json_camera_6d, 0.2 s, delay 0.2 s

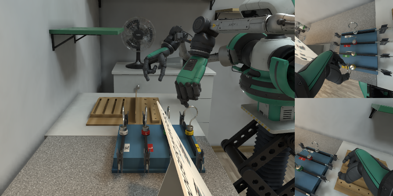R 26 -80 984, -1 98 -18, -100 -1 -4, 20, tips 15 23 124, 15 71 125, 6 43 74, -10 40 66, -21 39 59. L 137 6 776, 26 84 49, 72 -50 48, 15, tips 15 -25 124, 15 -68 126, 7 -43 74, -10 -40 66, -21 -39 59. Base. Camera 421, 2 -95 -30
{"right": {"position": [0.026, -0.080, 0.984], "rotation": [0.041, -0.181, -0.983, -0.999, -0.014, -0.039], "gripper": 0.020, "thumb": [0.015, 0.023, 0.124], "index": [0.015, 0.071, 0.125], "middle": [0.006, 0.043, 0.074], "ring": [-0.010, 0.040, 0.066], "little": [-0.021, 0.039, 0.059]}, "left": {"position": [0.137, 0.006, 0.776], "rotation": [-0.640, -0.230, 0.733, 0.724, -0.500, 0.476], "gripper": 0.015, "thumb": [0.015, -0.025, 0.124], "index": [0.015, -0.068, 0.126], "middle": [0.007, -0.043, 0.074], "ring": [-0.010, -0.040, 0.066], "little": [-0.021, -0.039, 0.059]}, "base": [0.000, 0.000, 0.000]}

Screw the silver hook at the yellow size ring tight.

{"right": {"position": [0.026, -0.080, 0.984], "rotation": [0.041, -0.183, -0.982, -0.999, -0.013, -0.040], "gripper": 0.020, "thumb": [0.015, 0.023, 0.124], "index": [0.015, 0.071, 0.125], "middle": [0.006, 0.043, 0.074], "ring": [-0.010, 0.040, 0.066], "little": [-0.021, 0.039, 0.059]}, "left": {"position": [0.137, 0.034, 0.783], "rotation": [-0.914, -0.126, 0.386, 0.384, -0.576, 0.721], "gripper": 0.005, "thumb": [0.015, -0.031, 0.123], "index": [0.016, -0.062, 0.124], "middle": [0.007, -0.043, 0.073], "ring": [-0.010, -0.040, 0.066], "little": [-0.021, -0.039, 0.059]}, "base": [0.000, 0.000, 0.000]}
